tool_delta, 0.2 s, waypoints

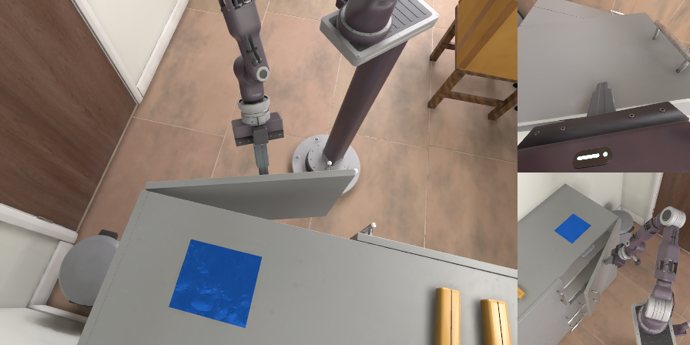R 5 711 299, 12 81 -58, 98 0 21, 0. Camera 1537, -1 92 39, 100 1 0

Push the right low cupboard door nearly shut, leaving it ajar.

R486499510500500500501
